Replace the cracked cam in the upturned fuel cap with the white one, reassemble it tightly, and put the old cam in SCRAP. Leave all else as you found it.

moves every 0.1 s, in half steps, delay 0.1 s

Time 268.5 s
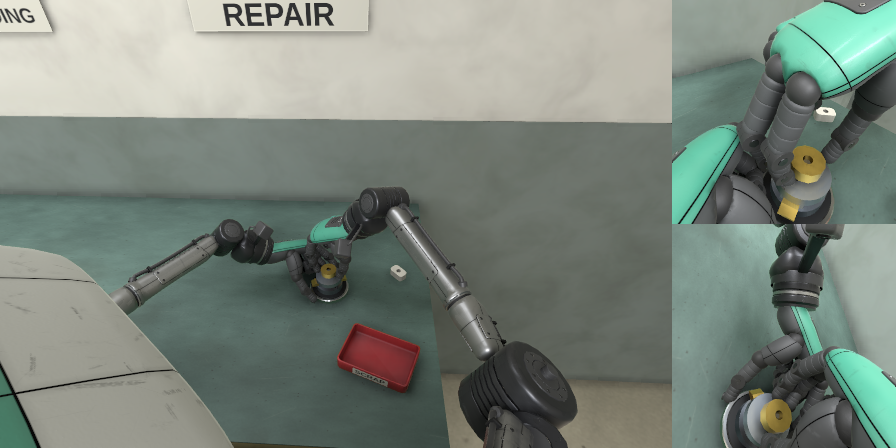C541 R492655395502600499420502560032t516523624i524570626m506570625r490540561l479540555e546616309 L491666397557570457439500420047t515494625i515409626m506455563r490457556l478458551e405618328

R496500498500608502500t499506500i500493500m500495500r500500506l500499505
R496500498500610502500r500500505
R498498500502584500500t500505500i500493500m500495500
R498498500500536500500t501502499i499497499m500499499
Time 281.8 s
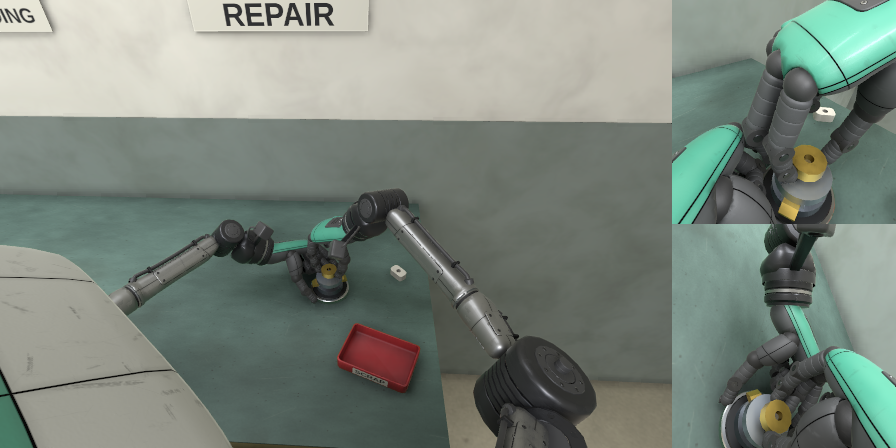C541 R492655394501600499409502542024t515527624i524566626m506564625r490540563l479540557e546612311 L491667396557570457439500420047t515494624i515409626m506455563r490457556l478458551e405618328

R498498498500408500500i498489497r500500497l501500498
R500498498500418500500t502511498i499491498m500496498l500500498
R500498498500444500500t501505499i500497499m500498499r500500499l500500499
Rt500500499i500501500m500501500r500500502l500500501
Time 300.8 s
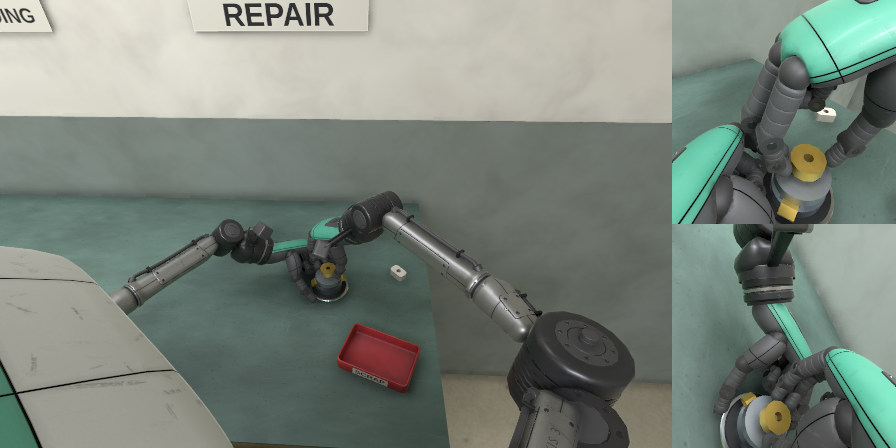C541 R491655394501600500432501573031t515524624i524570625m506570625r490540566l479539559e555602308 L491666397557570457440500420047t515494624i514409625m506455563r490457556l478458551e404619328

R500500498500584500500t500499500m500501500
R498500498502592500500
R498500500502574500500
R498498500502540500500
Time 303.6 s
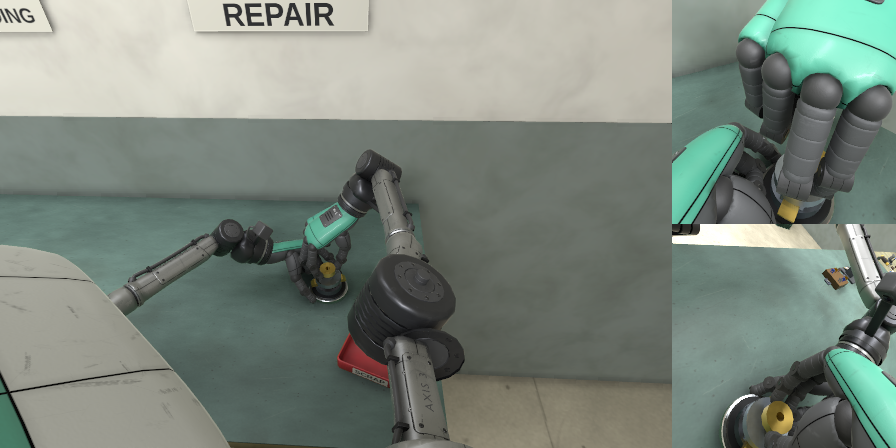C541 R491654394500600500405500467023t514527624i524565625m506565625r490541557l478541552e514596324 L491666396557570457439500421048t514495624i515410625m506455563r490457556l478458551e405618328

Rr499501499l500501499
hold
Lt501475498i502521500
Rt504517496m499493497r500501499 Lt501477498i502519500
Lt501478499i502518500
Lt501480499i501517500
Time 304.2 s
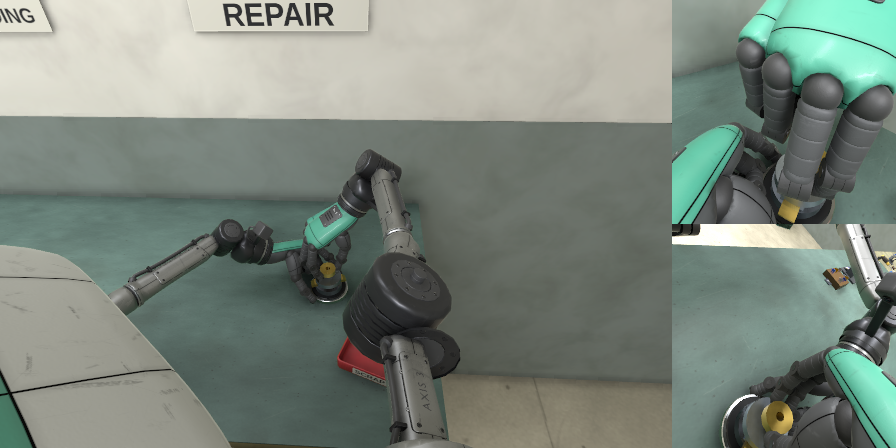C541 R491654394500600500406500467023t514527624i524566625m506565625r490542556l478542551e513595324 L491667396556570457439500421048t515495624i515410626m506455563r490457556l478458551e405618328

Li500516500
Lt501481499
Li500515500
R502500502500504500500e522508499 Lt500489500i500509500
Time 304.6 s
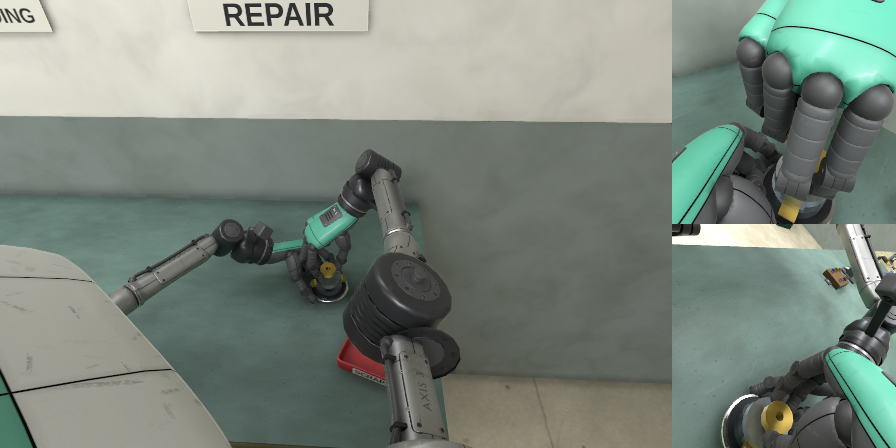C541 R491654394500600500406500467023t515527625i524566625m506565625r490543555l478542551e513595324 L491667396556570457439500421048t515495624i515410626m506455563r490457556l478458551e405618328

R502498502500514500500e572526494 Lt500498500i500502500
R502498500498522500500 Lt500501500i501499500
R504494500500528500500 Lt500501500i501499500
R502492500500530500500t501516495i498492497
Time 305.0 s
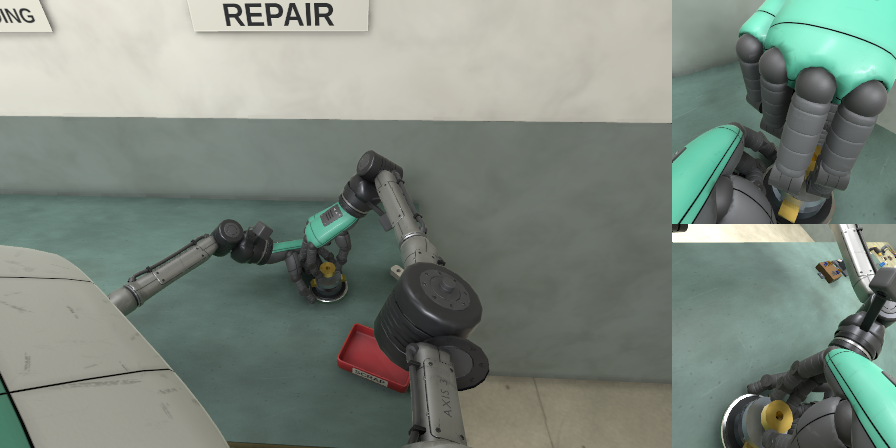C541 R491654394500600499403500477023t516528625i524566625m506565625r490543555l478542551e527600322 L491667397557570457439500420051t515498624i515408625m506455563r490457556l478458551e405618328

R500488500500530500500
R500482502502528500500
R508482508502532500500 Lt500505500i500495500m500500501r500500501l500500501
R519490519500536502500 Lt500507500i499495500m500501506r500503503l500502504
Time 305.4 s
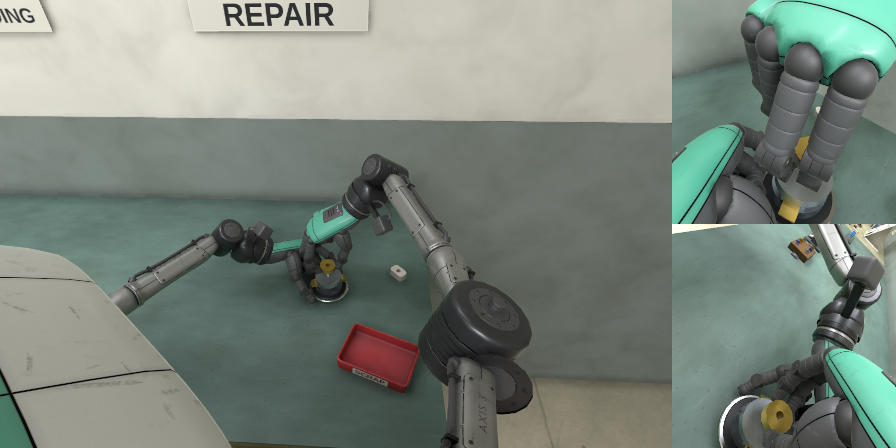C541 R491652394501600499400501496023t516528624i524566625m505565625r490543555l478542551e535602319 L491666397557570457439500420051t515498624i516407625m506455563r490457556l478458551e405618328

R529498529500538502500 L500498500t500506500i499497500m500502507r500502506l501503504
R533504533500538500500 Lt500502500m500501507r500501504l500501504
R537506535500538500500 Lt500499500m500500506r500500503l501500502
R535508533500538500500 Lr500500502l500500502
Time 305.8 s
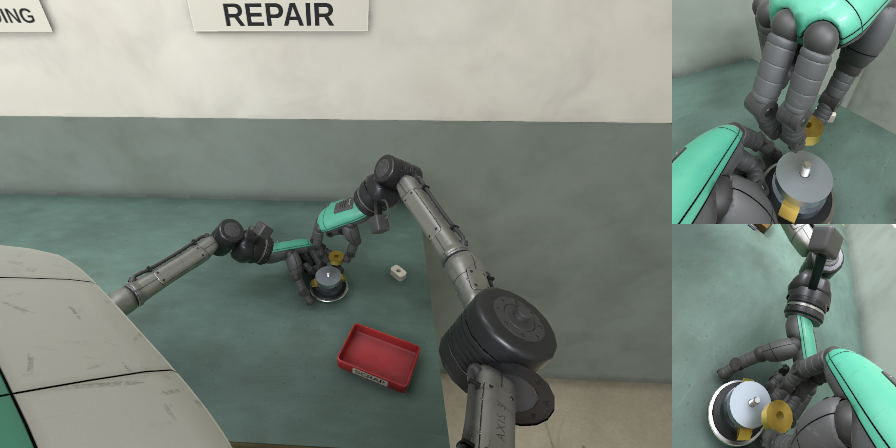C541 R496651400500600499403500522023t516528624i523566625m505565625r490543555l478542551e540603317 L491666397557570457439500420059t515504624i515403625m506457570r490459561l478461555e405618328

R535508533502540500500e516496496 L500494498r500500502
R535508533502540498500 L500484498r500500502l500500502
R533516533502536500500t500516495i499491498m501494498 L500476500502500502500t500494500i500506500m500500501r500501503l501500503
R527534527500530500500 L500470500504500506500t500489500i500512500
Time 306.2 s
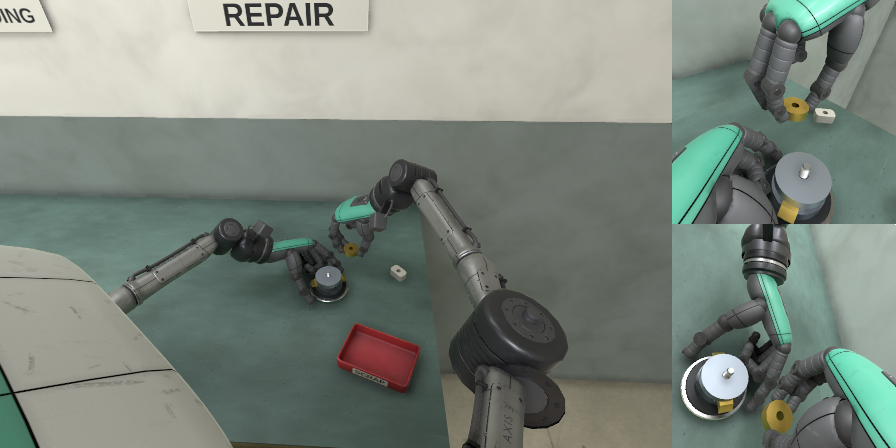C541 R504653407500600499413501549023t516528624i523566625m505565625r490543555l478542551e542602316 L491665396557570457440500420058t515503624i515403625m506457573r490459563l478461557e404618328

R519550519500522500500t500516496 L500470500508500510500t500496501i500504501r500500502
R510552508 L502470498508500512500t500491500i500508500m500500498r500499499l500500499
R502540502t501515496 L502478498506500510500t500497500i500503500m500499500r500500501l500500501
R500518500 L500488498t500499499i500501499
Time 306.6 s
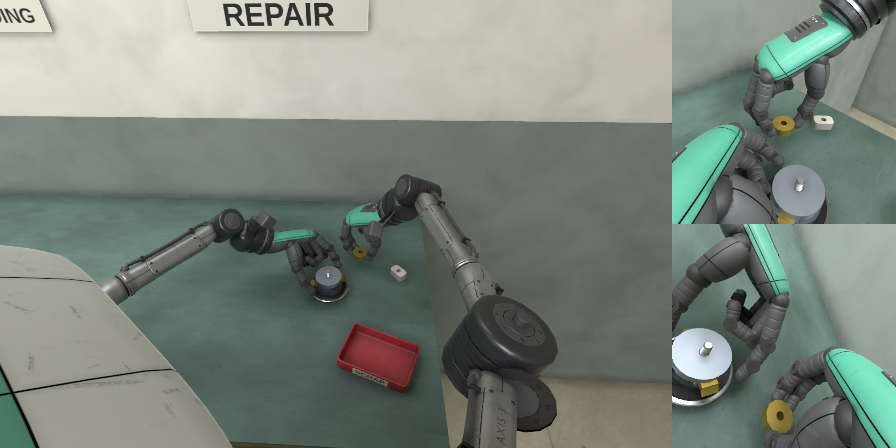C541 R508663411500600499422500562023t514528624i524566625m507565625r490543555l478542551e539606316 L491659397551576461440500420043t515493625i515413626m506457573r490459565l479461559e399614330

Lt500501500i500500499m500500501r500500501l500500501
R500498498 Lt500494500i500507500m500500499r500500499l500500499
Lt500498500i500502500m500501500r500500499l501500500
Lt500496500i500504500l501500500
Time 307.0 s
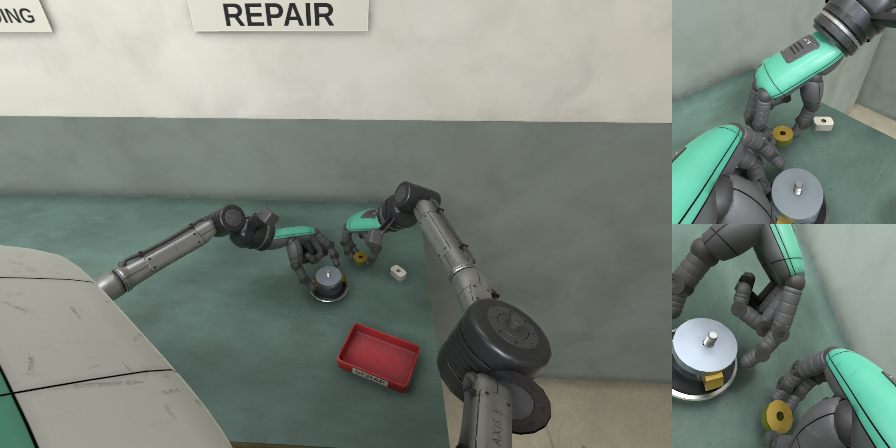C541 R508664411500600499422500562023t514528624i524566625m507565625r490543555l478542551e539606316 L491658396550577461440500420038t515490625i515418625m506456573r490460566l478461559e399614330

R500502500 L504500498t500502500i500497500m500500501r500500501
R500510502502502498500 L506502494502500500500
R500514502 L510502492
R502512500 L510502492
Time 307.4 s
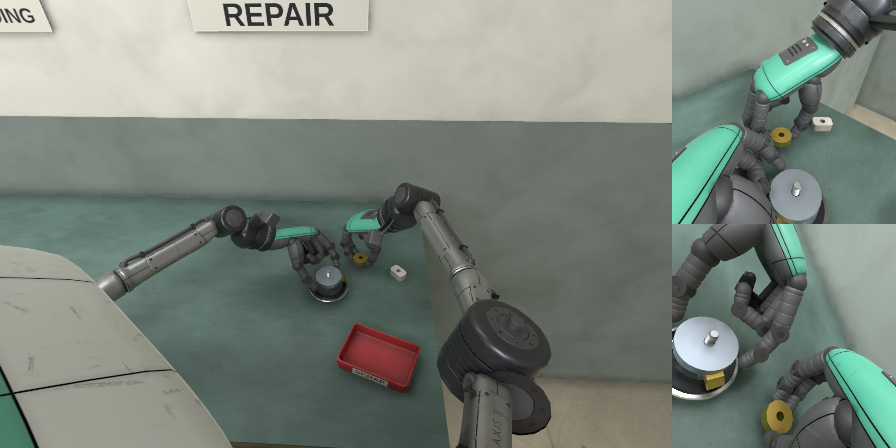C541 R508666411501600500422501563023t514528624i524566625m507565625r490543555l478542551e539607316 L492659396550578462439500420040t515491625i515416625m506457574r490460566l479461560e399615330

R500506500t501508498i499496499m500497499 L508500494t500496500i500505500
Rt499500500i500499500m500499500 L502500496
Rt500499500i500501500m500501500 L500500498t500496500i500505500
Rt500499500i500502500m500502500 L498500500500500498500t500496500i500505500
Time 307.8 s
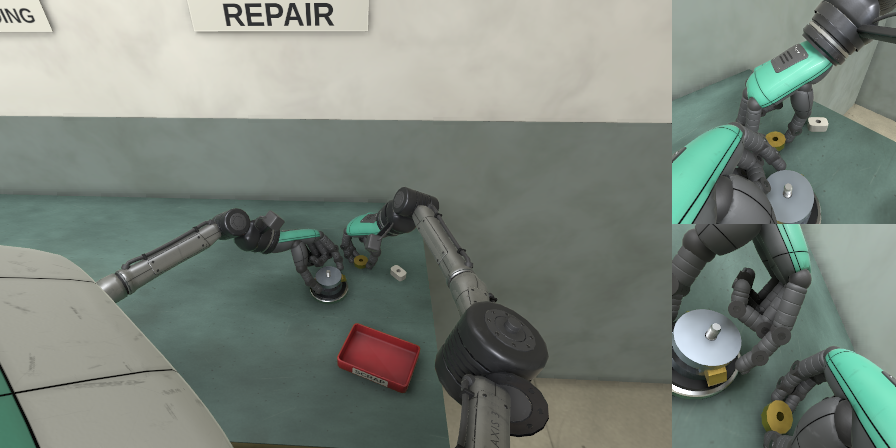C541 R508667411501600500422500563025t514527624i524566625m507566625r490543555l478542551e539607316 L493659395550578462440500420036t515488625i515419625m506456574r490460566l479461560e399615330

R500492500t500499500i500503500m500503500 L500500500i500505500
R500478500t500498500i500503500m500503500 Lt500497500i500505500
R500458500t501495500i500505500m500505500r500499504l501498502 Li500503500r500500499
R500442498i500503500l500499502 Lt501491499i501509499m500500497r500500498l500500498
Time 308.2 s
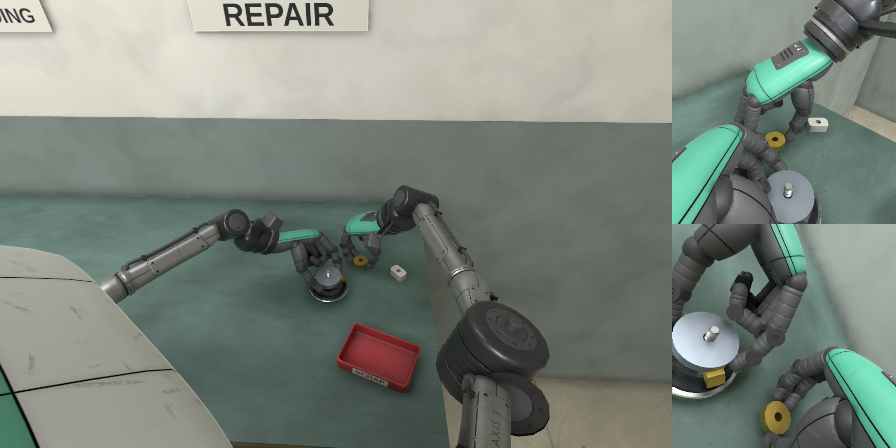C541 R508665411501600500422500563030t514524625i524570625m507569625r490543556l478542551e540606316 L493659395551577462440501420032t515486625i515423626m506456574r490460566l479461560e399615330

R498438498r500498507l500499504 Lt501485498i502515498r500500497
R500448500r500499504l500499503 Lt501485497i502516497m500500497r500500497l501500497
R500464500r500500502l501497504 Lt501483497i502518496m500500497r500500497
R500482500r500500502l501498503 Lm500500497r500500497l501500497
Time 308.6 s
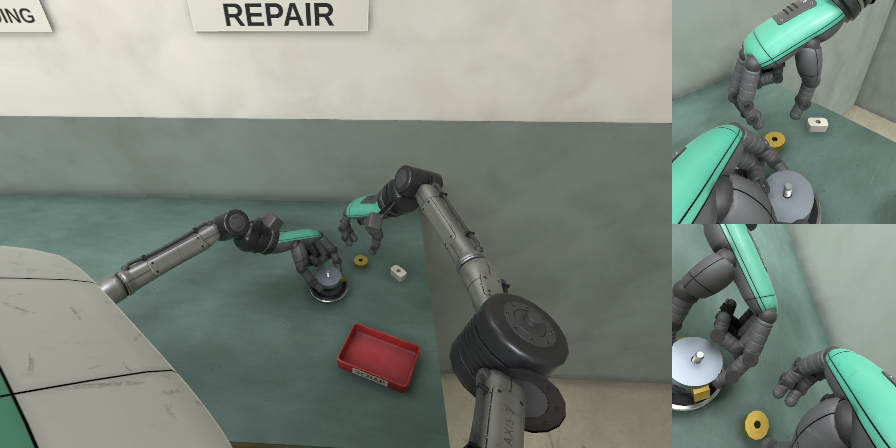C541 R508654411501600501422500563037t515521625i524572625m507573625r490541562l478541555e542603316 L493659395551577462440501420029t515484624i515424626m506456571r490460564l479461558e399615330

Rl501499504 Lm500500497r500500497
Rr500500502 Li501517497m500500497r500500497l500500498
Rr500500502 Lm500500497r500500497l500500498
hold
